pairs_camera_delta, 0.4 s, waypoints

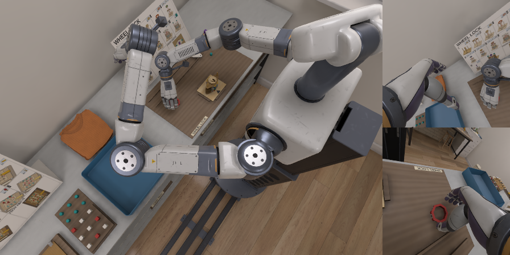R -90 -148 1104, 4 33 94, 14 93 -34, 68, tips 14 5 125, 21 88 126, 4 88 125, -13 89 122, -28 91 108. L -201 -235 768, 3 33 94, 81 54 -22, 96, tips 15 12 123, 21 -106 124, 4 -106 125, -13 -107 122, -28 -104 102. Base. Camera 1880, -3 -33 -94

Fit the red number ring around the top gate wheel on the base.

R: position x=+1 y=+11 z=+29 rotation rx=+0.3 ry=-0.9 rz=+0.3 thumb thumb_x=+0 thumb_y=+0 thumb_z=+0 middle middle_x=+0 middle_y=+0 middle_z=+0 ring ring_x=+0 ring_y=+0 ring_z=-1 little little_x=+0 little_y=+0 little_z=+0 | L: position x=+0 y=+0 z=+0 | base forward=+0 left=+0 turn_left=+0.0
